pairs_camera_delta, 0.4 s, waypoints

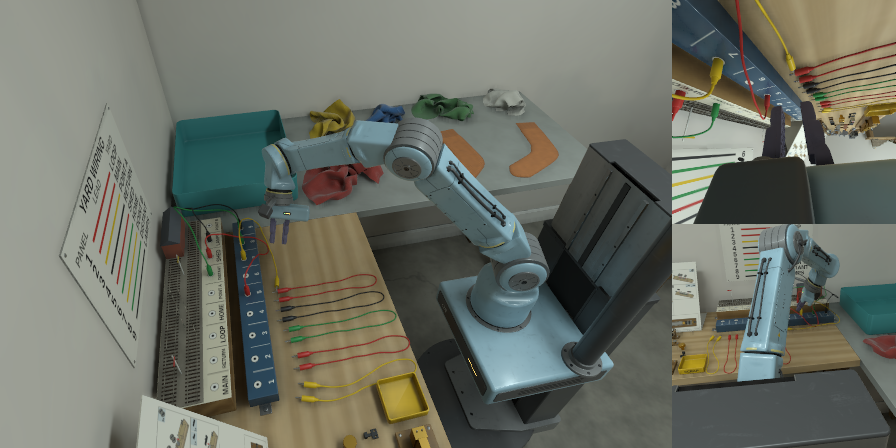R -150 34 1047, -12 96 24, 99 10 7, 17. Base. Camera 865, 0 -72 -69

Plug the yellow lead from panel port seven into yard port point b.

position x=-4 y=+39 z=+38 rotation rx=-25.3 ry=+5.6 rz=-2.9 | base forward=+0 left=+0 turn_left=+0.0
